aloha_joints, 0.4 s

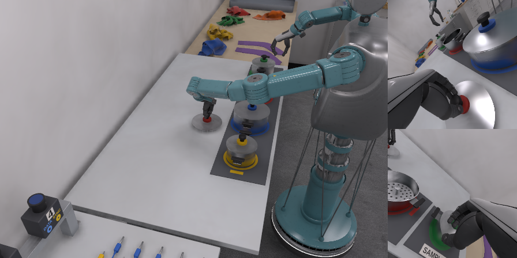R joints 76 77 -79 128 55 -60 48, 440 -300 1023, 0 0 -100, 98 17 0, 26, tips 15 26 124, 21 67 125, 4 67 125. L joints 75 34 -84 42 121 -68 -87, 570 267 905, 0 0 -100, -13 99 0, 24, tips 15 -26 125, 21 -65 125, 4 -65 126. Torso joints 365. Base. Camera -59 1418 1796, 42 -68 -60, -85 -52 0
[1.312, 0.588, -1.462, 0.736, 2.112, -1.192, -1.515, 0.25, 0.015, -0.026, 0.125, 0.021, -0.065, 0.125, 0.004, -0.065, 0.126, 1.322, 1.349, -1.378, 2.229, 0.968, -1.039, 0.846, 0.27, 0.015, 0.026, 0.124, 0.021, 0.067, 0.125, 0.004, 0.067, 0.125, 0.365, 0.000, 0.000, 0.000]

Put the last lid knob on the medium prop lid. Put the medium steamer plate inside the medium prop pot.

[1.347, 0.787, -1.608, 1.144, 1.991, -0.769, -0.899, 0.41, 0.016, -0.018, 0.124, 0.021, -0.075, 0.125, 0.004, -0.074, 0.125, 1.323, 1.350, -1.377, 2.230, 0.970, -1.039, 0.845, 0.27, 0.015, 0.026, 0.124, 0.021, 0.067, 0.125, 0.004, 0.067, 0.125, 0.364, 0.000, 0.000, 0.000]
